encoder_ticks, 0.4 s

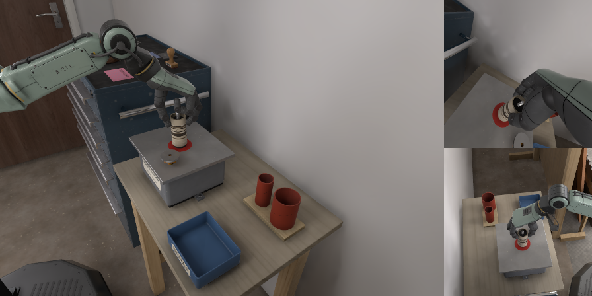R joints -12 6 104 2 -73 -3, 600 137 217, 0 0 -100, 97 26 0, 35, tips 19 29 148, 31 83 150, 8 84 150, -13 49 70. Torso joints 791. Camera 587 -554 593, 17 81 -57, 98 -18 3
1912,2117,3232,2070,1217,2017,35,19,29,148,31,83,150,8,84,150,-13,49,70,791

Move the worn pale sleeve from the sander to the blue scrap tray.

1912,2152,3320,2069,1094,2021,20,21,43,145,30,74,148,8,75,147,-13,52,67,791
